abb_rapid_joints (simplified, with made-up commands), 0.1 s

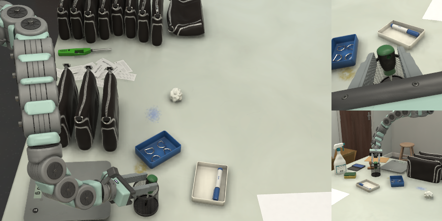R joints 14 28 30 -13 62 -28 -151, 627 -256 121, 74 53 -42, 61 -79 7, 42. Torso joints 367. Base. Camera 663 -1162 1270, 1 73 -68, 100 1 2
MoveAbsJ [13.9,28.3,30.4,-12.5,62.2,-28.4,-151.2], v10, fine, tool0;
g_MoveTo 42.3;
Set_torso [367.1];
Set_base [0.0,0.0,0.0];

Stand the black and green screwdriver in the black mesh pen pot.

MoveAbsJ [13.8,30.2,33.6,-13.0,53.9,-28.4,-150.6], v150, fine, tool0;
g_MoveTo 70.3;
Set_torso [358.1];
